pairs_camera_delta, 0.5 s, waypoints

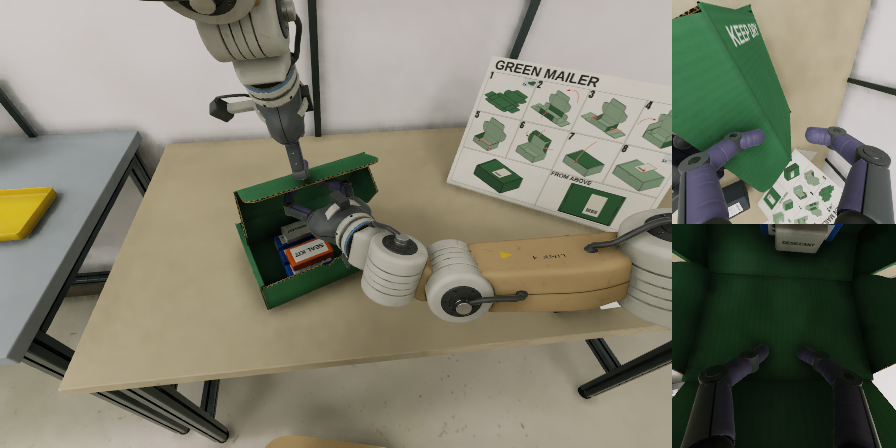R -50 -63 536, -49 -49 72, -86 37 -34, 33, tips 0 -26 146, 0 24 146. L -53 -115 499, 11 28 95, -14 -95 29, 42, tips 0 30 130, 0 -28 131. Base. Head 7 48. Camera 1343, 0 -67 -74

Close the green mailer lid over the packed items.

R: position x=+0 y=-3 z=+1 rotation rx=+0.3 ry=+0.0 rz=-0.1 grip=+2 thumb thumb_x=+0 thumb_y=-2 thumb_z=+1 index index_x=+0 index_y=+0 index_z=+0 | L: position x=+4 y=+8 z=-10 rotation rx=+0.5 ry=-10.2 rz=-6.9 grip=+7 thumb thumb_x=+0 thumb_y=+0 thumb_z=+0 index index_x=+0 index_y=-8 index_z=+1
